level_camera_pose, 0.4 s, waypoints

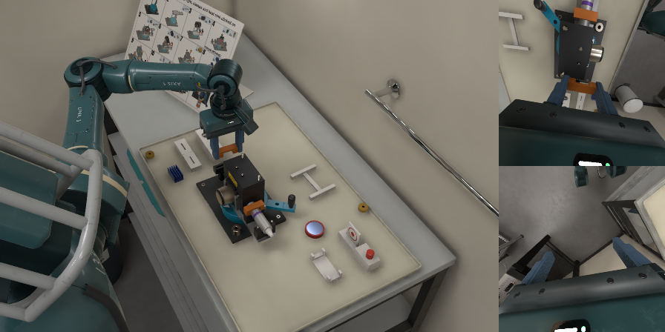R 13 767 211, 0 100 0, 2 0 100, 110. L -50 891 904, -1 100 1, -91 -1 -42, 47. Base. Camera 1935, 0 72 69, 100 0 0
R503692303500600500502500600110 L487723476499600501409499458047 B500500500

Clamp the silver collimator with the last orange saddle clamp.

L504725451499600500411499454038
